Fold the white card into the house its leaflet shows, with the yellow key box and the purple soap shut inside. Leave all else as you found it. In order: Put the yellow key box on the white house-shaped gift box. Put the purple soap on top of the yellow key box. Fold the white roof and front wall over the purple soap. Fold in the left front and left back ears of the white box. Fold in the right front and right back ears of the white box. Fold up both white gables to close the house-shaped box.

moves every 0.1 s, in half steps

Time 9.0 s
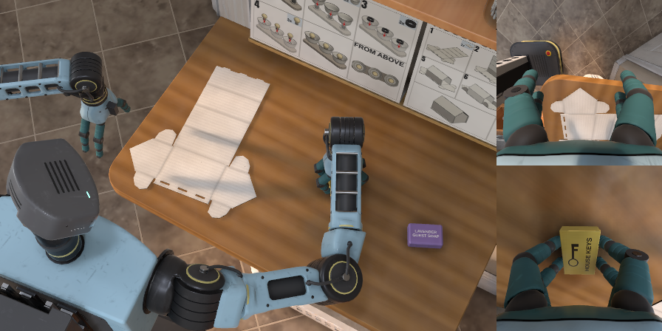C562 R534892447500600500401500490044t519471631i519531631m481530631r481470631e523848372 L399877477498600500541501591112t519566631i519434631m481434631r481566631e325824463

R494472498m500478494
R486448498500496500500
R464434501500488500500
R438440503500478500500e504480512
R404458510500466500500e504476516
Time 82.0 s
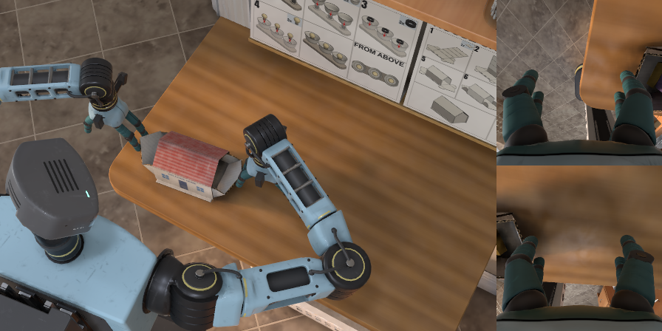C562 R493880439501600499592499462112t519434631i519566631m481566631r481435632e527836372 L405880476499600501592501462112t518566631i519434631m481434631r481566632e329825465

R466486511r500499499 L532488485
R460486513t500499500 L538488483
R458488515t499499499r500497499 L542488481t501501499
R458492515t499498499 L540490481
R462496513r500496499 L536494483r500503498
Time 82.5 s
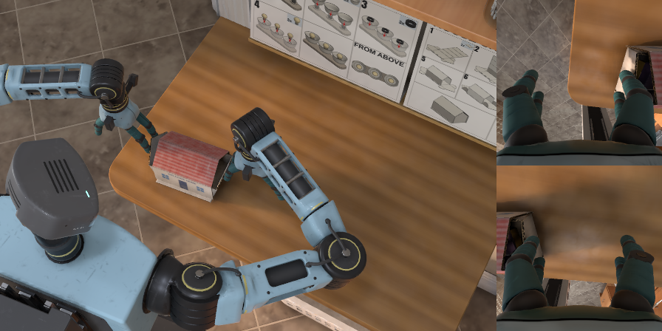C562 R486878442500600500592500461112t519436631i519566631m481566631r481435632e525837377 L412878473500600500592500462112t519565631i519434631m481434631r481565632e335825467

R466498511t499497499 L530496485t500502499
R474498508r500496498 L522498488r500504498
R480498506t500497499 L518500490t500503499
Rt500497499 L510500494r500505498
R492500500 Lt500503499r500505498
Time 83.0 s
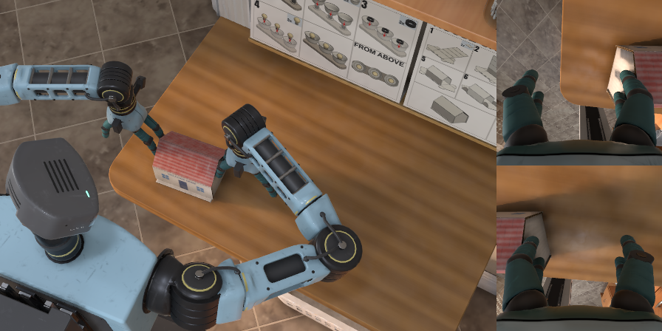C562 R483878444500600500592500461112t518435631i519566631m481566631r481435631e524838381 L416877471500600500592500462112t519565631i519434631m481434631r481565631e340825468

Rt500496499r500496498 Lr500505498
Lt499503499
Rt500496498
Lr500506498
R506498496 L492498500t500504499
R520496490r500496499 L478496506
R544482479t501497499 L454484515t500503499
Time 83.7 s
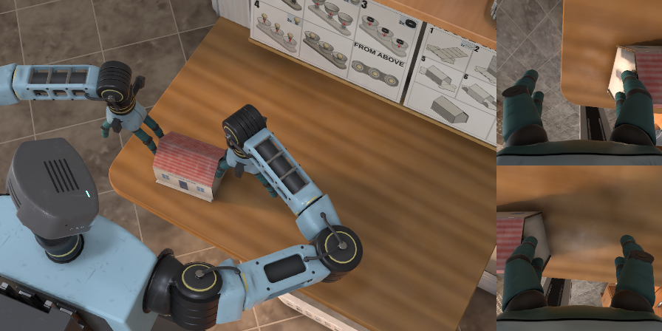C562 R483878443500600500592500461112t518432630i519566631m481566631r481432630e524838380 L415877471500600500592500461112t519568631i519434631m481434631r481568630e339825468

R567466471t501500500r500500501 L430466525t500499500r500501499
R581444465t500502501r500503501 L415444532t500497501r500497501
R585426462t500503501 L411426534r500496501
R567434469 L428434527r500497501
R542456481 L454456515
